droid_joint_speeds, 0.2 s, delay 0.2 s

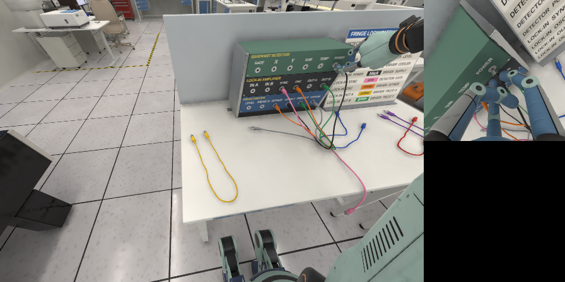R joints 49 6 78 53 53 104, 552 -332 1082, 78 -6 -62, -62 -22 -75, 22, tips 0 29 108, 10 13 147, -10 5 146. Torso joints 36. Base. Head -9 49. Camera 95 199 1276, 65 -10 -75, -15 -99 0

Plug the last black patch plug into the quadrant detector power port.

[0.15, 0.24, -0.31, 0.26, 0.54, 0.37, 0.95, 0.000, 0.000, 0.000, 0.000, 0.000, 0.000, 0.000, 0.000, 0.000, 0.000, 0.000, 0.000, 0.00, 0.00, 0.00]
